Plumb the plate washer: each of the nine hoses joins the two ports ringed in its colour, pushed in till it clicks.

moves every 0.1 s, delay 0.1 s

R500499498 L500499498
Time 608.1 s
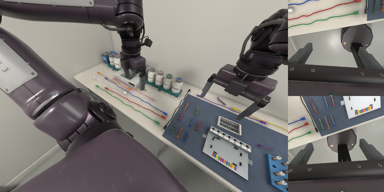C545 R564565304500600500563500422110e552483219 L488568341500600500563500422110e422496301 E551546

R500497498 L500497498
R500491498e500492502 L500490499e501491501
R500483498e500483502 L499482498e501482502
R500476498e500479502 L499476498e501477501
R499472498e499479501 L500473498e503477499
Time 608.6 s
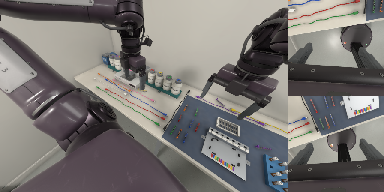C545 R564564304500600500563500422110e552484219 L488568341500600500563500422110e422497300 E551546

R499475499e499480502 L500476498e502478500
R500479499e500480502 L500479498e501479502
R500480498e501480502 L500479499e501479502
R500480498e501480502 L500480499e501479502
R500484498e502481503 L500484498e500481504
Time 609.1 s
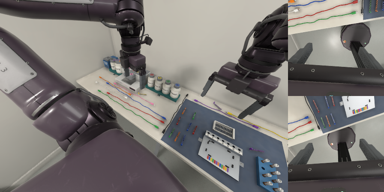C545 R564563304500600500563500422110e552484218 L488567341500600500563500422110e423496300 E551546

R500491498e502488503 L500491498e500488504
hold
hold
hold
hold
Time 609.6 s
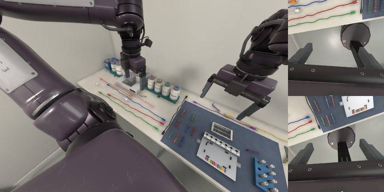C545 R564565304500600500563500422110e552483219 L488568341500600500563500422110e423496301 E551546

hold
E489501
E464504
E431509
L500499498 E399513
E377515
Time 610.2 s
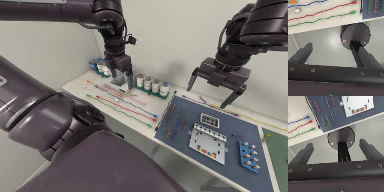C546 R550564315500600500576500435110e554483229 L468568338500600500576500435110e411495286 E541547

E369516
E377515
E400512
E434508
hold
